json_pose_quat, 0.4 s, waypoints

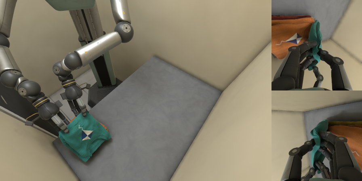R 734 -73 194, 63 46 -63, -44 -45 -78, 5, tips 0 -10 144, 23 12 145, 0 13 148, -23 2 145. L 665 1 195, 69 23 -68, 44 61 65, 5, tips 0 7 144, 23 -8 144, 0 -15 147, -23 -3 146. Base. Camera 975 227 785, -57 7 -82, 15 99 -2
{"right": {"position": [0.734, -0.073, 0.194], "rotation": [0.375, -0.824, 0.365, -0.217], "gripper": 0.005, "thumb": [0.000, -0.010, 0.144], "index": [0.023, 0.012, 0.145], "middle": [0.000, 0.013, 0.148], "ring": [-0.023, 0.002, 0.145]}, "left": {"position": [0.665, 0.001, 0.195], "rotation": [0.302, 0.354, 0.846, 0.260], "gripper": 0.005, "thumb": [0.000, 0.007, 0.144], "index": [0.023, -0.008, 0.144], "middle": [0.000, -0.015, 0.147], "ring": [-0.023, -0.003, 0.146]}, "base": [0.000, 0.000, 0.000]}

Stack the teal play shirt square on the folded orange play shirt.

{"right": {"position": [0.699, -0.109, 0.159], "rotation": [0.353, -0.830, 0.372, -0.217], "gripper": 0.000, "thumb": [0.000, 0.003, 0.137], "index": [0.023, 0.011, 0.144], "middle": [0.000, 0.002, 0.143], "ring": [-0.023, -0.002, 0.144]}, "left": {"position": [0.629, -0.036, 0.159], "rotation": [0.303, 0.353, 0.847, 0.257], "gripper": 0.000, "thumb": [0.000, -0.004, 0.138], "index": [0.023, -0.007, 0.143], "middle": [0.000, -0.006, 0.144], "ring": [-0.023, 0.003, 0.143]}}
